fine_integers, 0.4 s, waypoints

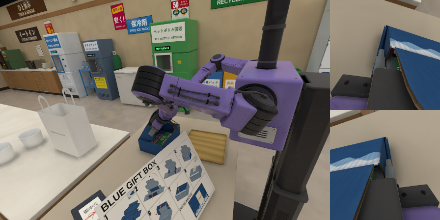R 563 -110 145, 58 4 -81, 3 -100 -3, 7. L 544 117 151, 58 5 -81, 14 -99 4, 7. Base. Camera 59 687 637, 50 -75 -43, -85 -52 -9
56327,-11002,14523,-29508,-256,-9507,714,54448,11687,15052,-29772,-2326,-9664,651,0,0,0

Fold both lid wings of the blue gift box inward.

56411,-10846,14295,-29406,-221,-9542,413,54515,11624,14212,-29805,-2226,-9689,392,-8,0,-2
